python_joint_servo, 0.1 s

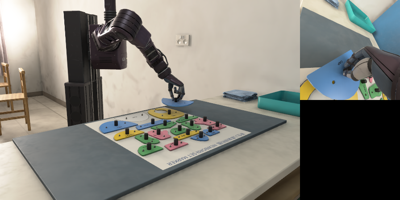R joints 112 58 -140 138 30 -56 94, 406 -174 79, 0 0 -100, 99 16 0, 7, tips 13 30 105, 20 48 105, 5 50 106, -9 34 51, -18 34 46. Torso joints 635. Base. Camera 474 -1296 333, -16 96 -23, 99 17 0
arm.servo_j([1.947, 1.014, -2.444, 2.414, 0.524, -0.977, 1.640])
arm.gripper.move(0.007)
arm.move_thumb(0.013, 0.030, 0.105)
arm.move_index(0.020, 0.048, 0.105)
arm.move_middle(0.005, 0.050, 0.106)
arm.move_ring(-0.009, 0.034, 0.051)
arm.move_little(-0.018, 0.034, 0.046)
torso.move(0.635)
base.move(0.000, 0.000, 0.000)

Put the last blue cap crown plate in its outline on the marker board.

arm.servo_j([1.995, 1.247, -2.474, 2.439, 0.589, -0.826, 1.251])
arm.gripper.move(0.000)
arm.move_thumb(0.013, 0.036, 0.103)
arm.move_index(0.019, 0.045, 0.104)
arm.move_middle(0.005, 0.046, 0.105)
arm.move_little(-0.017, 0.034, 0.046)
